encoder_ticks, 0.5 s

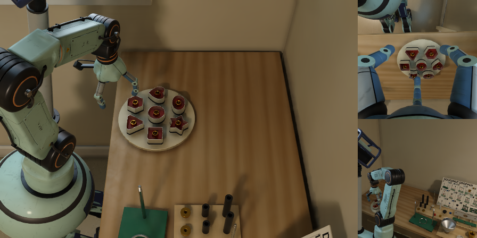R joints -61 -21 135 -12 61 8, 127 206 970, 1 1 -100, 52 86 1, 103, tips 0 -60 146, 51 30 147, -51 30 147. Torso joints 143. Base. Camera 334 -651 1987, -1 60 -80, 100 1 0
1351,1808,3578,1913,2741,2135,103,0,-60,146,51,30,147,-51,30,147,143,0,0,2048

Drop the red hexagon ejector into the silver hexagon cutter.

done
